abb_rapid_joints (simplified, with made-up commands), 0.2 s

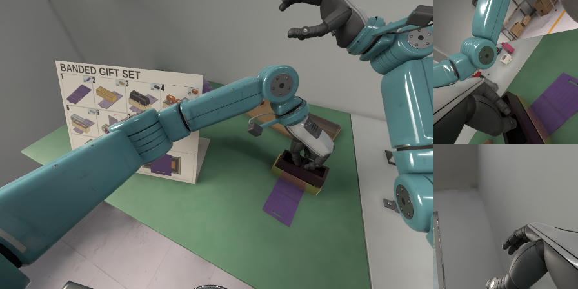R joints 80 15 -22 67 114 -56 3, 652 -39 340, -26 96 -13, 80 29 53, 59, tips 15 10 124, 21 84 125, 4 84 125. L joints 88 -1 -65 75 89 -73 -46, 498 -143 70, 10 -13 -99, 37 93 -8, 0, tips 15 -38 125, 16 -58 126, 6 -44 71. Torso joints 164. Base. Camera 211 17 414, 65 15 -74, 22 -98 0
T_ROB_R: MoveAbsJ [80.2,15.2,-22.1,67.4,113.9,-56.5,3.3], v10, fine, tool0;
T_ROB_R: g_MoveTo 59.2;
T_ROB_R: Set_thumb [15.1,9.5,124.1];
T_ROB_R: Set_index [21.3,83.7,125.1];
T_ROB_R: Set_middle [4.1,83.8,125.3];
T_ROB_L: MoveAbsJ [87.8,-0.5,-65.2,75.4,88.9,-72.6,-46.1], v10, fine, tool0;
T_ROB_L: g_MoveTo 0.0;
T_ROB_L: Set_thumb [15.0,-37.5,124.7];
T_ROB_L: Set_index [15.7,-58.5,125.7];
T_ROB_L: Set_middle [6.3,-43.6,71.2];
Set_torso [164.3];
Set_base [0.0,0.0,0.0];

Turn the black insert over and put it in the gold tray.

T_ROB_R: g_MoveTo 59.5;
T_ROB_R: Set_thumb [15.3,9.3,124.1];
T_ROB_R: Set_index [21.2,83.9,125.1];
T_ROB_R: Set_middle [4.2,83.5,125.2];
T_ROB_L: MoveAbsJ [87.8,-0.2,-65.5,75.9,88.3,-72.5,-46.0], v20, fine, tool0;
T_ROB_L: Set_thumb [15.2,-41.7,123.6];
T_ROB_L: Set_index [15.7,-54.8,124.6];
T_ROB_L: Set_middle [6.3,-43.5,71.0];
Set_base [-0.1,0.0,0.0];
